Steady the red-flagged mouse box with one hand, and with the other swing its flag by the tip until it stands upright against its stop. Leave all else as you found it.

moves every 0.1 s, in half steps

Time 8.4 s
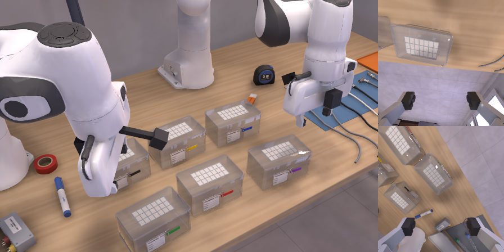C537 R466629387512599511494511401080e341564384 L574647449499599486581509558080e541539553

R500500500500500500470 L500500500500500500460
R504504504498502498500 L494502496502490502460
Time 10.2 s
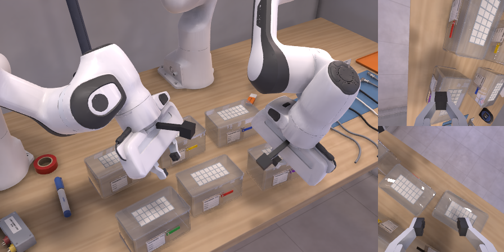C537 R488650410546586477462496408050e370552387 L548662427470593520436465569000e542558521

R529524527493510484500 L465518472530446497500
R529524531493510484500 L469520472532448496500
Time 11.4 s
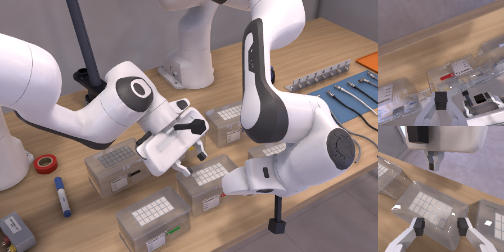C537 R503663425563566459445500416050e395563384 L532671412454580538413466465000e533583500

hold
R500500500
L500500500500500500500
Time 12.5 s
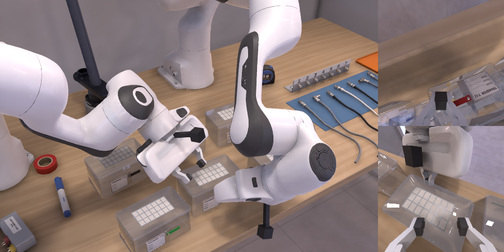C537 R502669425563566459445500416050e398566384 L528686420453580539413466465000e535582501

R500508502 L492506510
R500508500 L494492506
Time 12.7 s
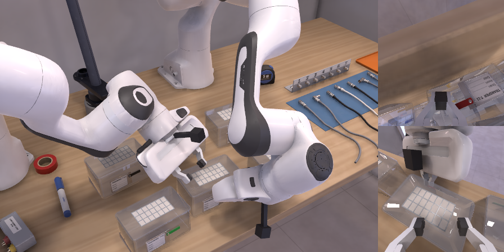C537 R502669425563566459446500416050e398566383 L527686421454580539413466465000e535581501

R498508500500500500500 L496484504
L498480502
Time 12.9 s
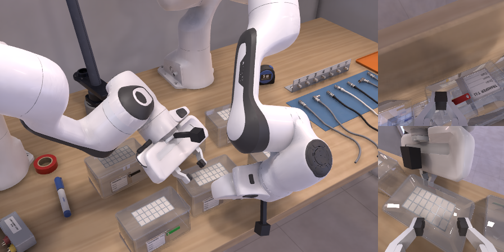C537 R502669426564565459446500416050e398566383 L527684421454580538413466465000e534579502

L498478498
L492476496
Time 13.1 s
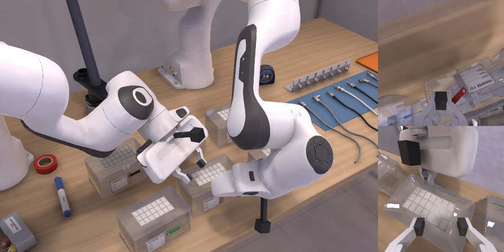C537 R502669426564565459446500416050e398566383 L526681421454580538413466465000e534578502

L488476493
L486482493
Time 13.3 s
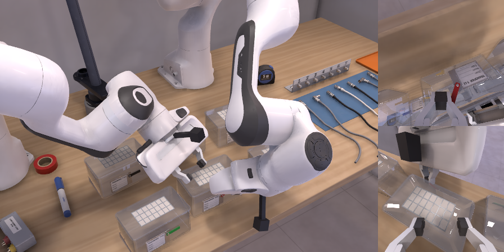C537 R502669426564565459446500416050e398566383 L525679420454580539413466465000e534577503

L484486491
L484490491
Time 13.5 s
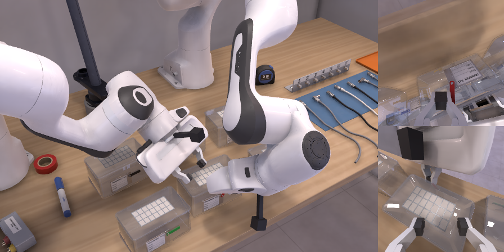C537 R502669426564565459446500416050e398566383 L523677419454580539413466465000e533576502

L484492491
L490496496
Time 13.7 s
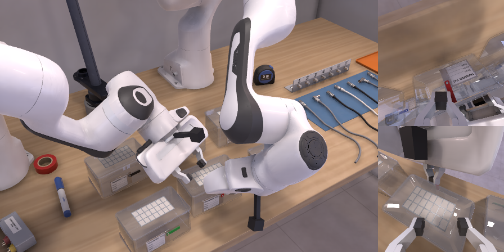C537 R502669425564565459446500416050e398566383 L522677418454580539413466465000e532576502

hold
L502496494
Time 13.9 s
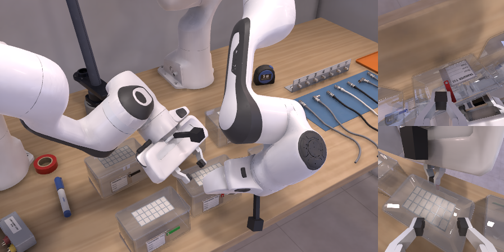C537 R502669425564565459445500416050e398566384 L522677418454580539413466465000e532576502

L511492488
L513492489
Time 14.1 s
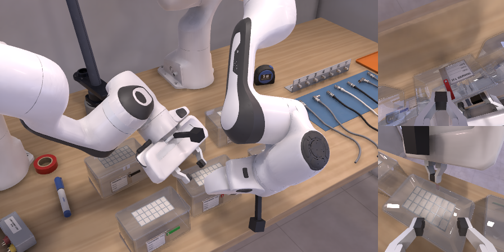C537 R502669425564565459445500416050e398566384 L523676417454580538413466465000e532577502

hold
L502502500
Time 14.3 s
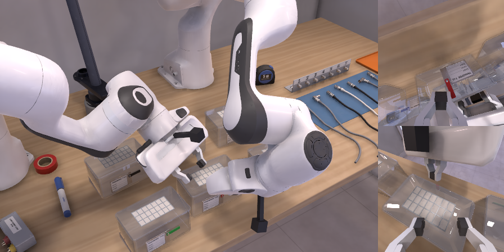C537 R502669425564565459445500416050e398566384 L524675416454580539413466465000e532578501

hold
R500506500502500502530 L500500500500500500540
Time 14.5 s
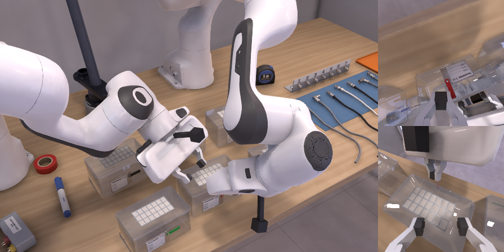C537 R502669425563565459445500416050e398566384 L524676416454580539413466465000e532578501

R498494500 L504486496500500500540
R496474502 L512466491500500500540
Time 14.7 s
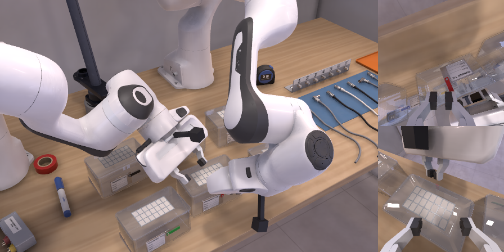C537 R502668426563566459445500416065e398566384 L524674416454580539413466465019e532578501

R490446508 L519440483500500500540
R475428515e453452516 L519422481502500500540
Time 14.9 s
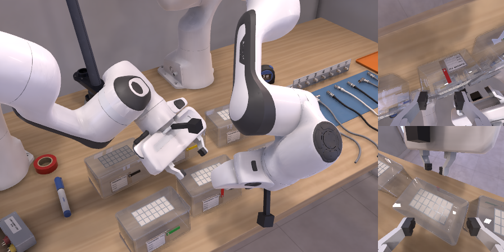C537 R500661427563566459445500416080e395562385 L526666414454580539413466465048e532577502

R467422522e445450519 L517414481500500500539
R465428524e445454521 L515418483
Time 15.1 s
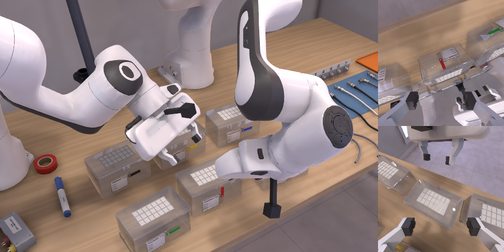C537 R496652429563566459446500416080e389556387 L528657412454580538413466465076e532575502

R469444521e453464518 L511434486
R477462513e465478510 L504452490
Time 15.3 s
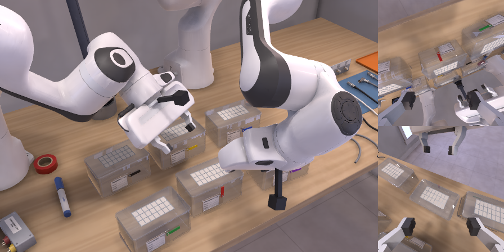C537 R493647431563566459446500416080e383552389 L529650411454580538413466465079e531575502

R488478507 L502474496
L500490498
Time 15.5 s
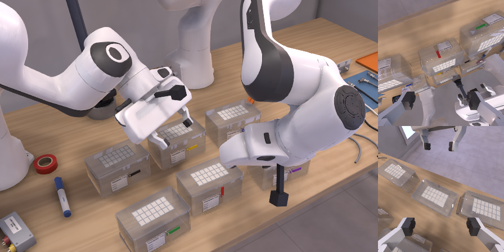C537 R492645432563566459446500416080e381551390 L530648410454580538413466465079e531574502

hold
hold
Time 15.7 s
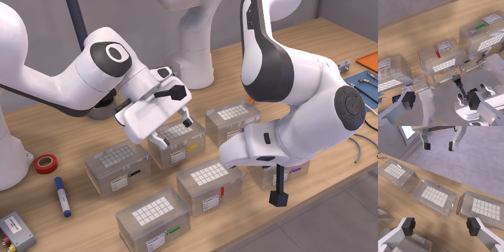C537 R492645432563566459445500416080e381551390 L529647410454580539413466465079e531575502

hold
hold
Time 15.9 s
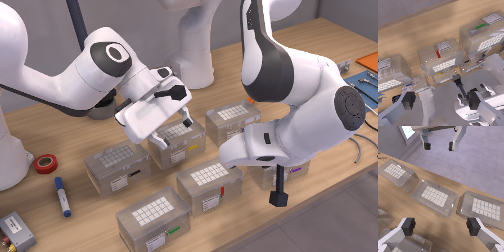C537 R492645432563566459445500416080e381551390 L529647410454580539413466465079e531575502

hold
hold
